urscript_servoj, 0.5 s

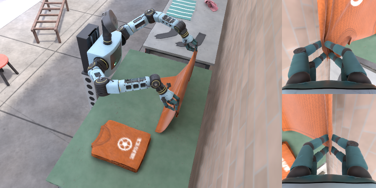R joints 126 51 -114 80 92 -62 29, 662 -330 330, 66 -1 -75, 75 -1 66, 0, tips 19 -6 131, 19 10 131, -19 9 131, -19 -7 131. L joints 126 45 -113 81 90 -62 37, 665 274 329, 66 0 -75, -75 0 -66, 1, tips 18 -3 128, 19 -20 130, -19 -11 133, -19 6 131. Torso joints 644. Base. Camera 689 -1150 1366, -19 62 -76, 94 34 4
servoj([2.2061, 0.8917, -1.9873, 1.3879, 1.5972, -1.0833, 0.5106]) # right
rq_move(255) # right
set_thumb([0.019, -0.006, 0.131]) # right
set_index([0.019, 0.010, 0.131]) # right
set_middle([-0.019, 0.009, 0.131]) # right
set_ring([-0.019, -0.007, 0.131]) # right
servoj([2.1939, 0.7933, -1.9737, 1.4190, 1.5691, -1.0884, 0.6432]) # left
rq_move(253) # left
set_thumb([0.018, -0.003, 0.128]) # left
set_index([0.019, -0.020, 0.130]) # left
set_middle([-0.019, -0.011, 0.133]) # left
set_ring([-0.019, 0.006, 0.131]) # left
set_torso([0.644])
set_base([0.000, 0.000, 0.0000])

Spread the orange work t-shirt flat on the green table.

servoj([2.2412, 0.8224, -1.9082, 1.2468, 1.5320, -0.9709, 0.4803]) # right
set_thumb([0.019, 0.024, 0.109]) # right
set_index([0.019, -0.032, 0.097]) # right
set_middle([-0.019, -0.032, 0.097]) # right
set_ring([-0.019, 0.034, 0.097]) # right
servoj([2.2549, 0.7218, -1.9307, 1.2821, 1.4934, -0.9777, 0.6227]) # left
rq_move(255) # left
set_thumb([0.018, -0.026, 0.110]) # left
set_index([0.019, 0.019, 0.105]) # left
set_middle([-0.019, 0.035, 0.095]) # left
set_ring([-0.019, -0.034, 0.096]) # left
set_base([0.000, 0.000, -0.0001])
